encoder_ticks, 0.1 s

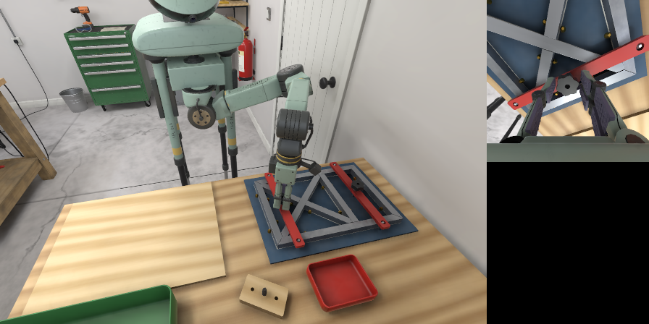R joints -75 110 82 105 69 92 -90, 669 160 914, 0 0 -100, 85 -52 0, 44. Torso joints 590. Base. Camera 1090 -77 1428, -75 21 -63, 28 96 -2
1189,3295,2983,3241,2833,3097,1027,44,590,0,0,2048

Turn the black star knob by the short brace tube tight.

1189,3296,2984,3241,2832,3095,715,44,590,0,0,2048
